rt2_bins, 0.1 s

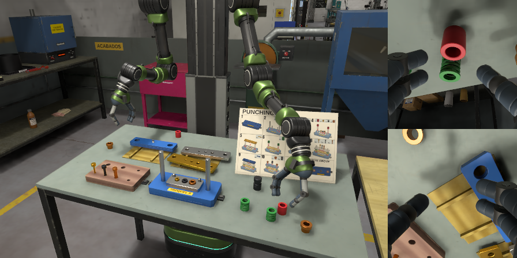R 393 -277 1032, -1 0 -100, -86 50 0, 49, tips 0 -34 146, 12 32 147, -12 32 147. L 670 482 944, 32 -30 -90, 63 78 -3, 50, tips 0 34 146, 12 -33 146, -12 -33 147. Base. Camera 1504 453 1540, -87 -29 -40, -31 95 -2

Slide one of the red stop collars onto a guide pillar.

0 128 128 128 128 128 128 156 128 128 128 128 128 128 128 128 128 128 128 123 128 128 128 173 128 128 128 128 128 128 128 128 128 128 128 128
